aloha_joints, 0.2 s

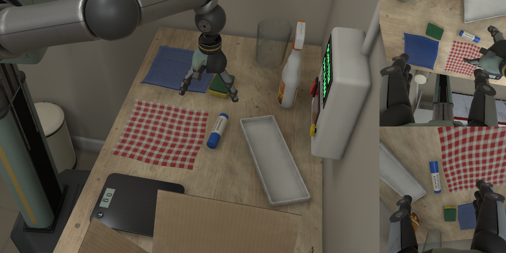R joints 112 18 -115 88 -73 20 -5, 580 -101 168, 2 0 -100, -96 29 -2, 126, tips 0 -75 145, 23 74 147, 0 74 147, -23 74 147. L joints 134 8 -120 82 -75 46 -112, 558 53 336, 0 0 -100, 0 -100 0, 126, tips 0 76 145, 23 -74 147, 0 -74 147, -23 -74 147. Torso joints 807. Base. Camera 585 -1013 966, -5 69 -72, 100 7 0
[2.337, 0.139, -2.093, 1.429, -1.316, 0.799, -1.953, 1.00, 0.000, 0.076, 0.145, 0.023, -0.074, 0.147, 0.000, -0.074, 0.147, -0.023, -0.074, 0.147, 1.963, 0.318, -2.006, 1.537, -1.268, 0.355, -0.083, 1.00, 0.000, -0.075, 0.145, 0.023, 0.074, 0.147, 0.000, 0.074, 0.147, -0.023, 0.074, 0.147, 0.807, 0.000, 0.000, 0.000]

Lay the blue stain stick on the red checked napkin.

[2.326, 0.175, -2.077, 1.533, -1.262, 0.752, -1.755, 1.00, 0.000, 0.071, 0.145, 0.023, -0.069, 0.147, 0.000, -0.069, 0.147, -0.023, -0.069, 0.147, 1.946, 0.312, -2.015, 1.521, -1.256, 0.346, -0.091, 0.99, 0.000, -0.071, 0.145, 0.023, 0.069, 0.147, 0.000, 0.069, 0.147, -0.023, 0.069, 0.147, 0.807, 0.000, 0.000, 0.000]
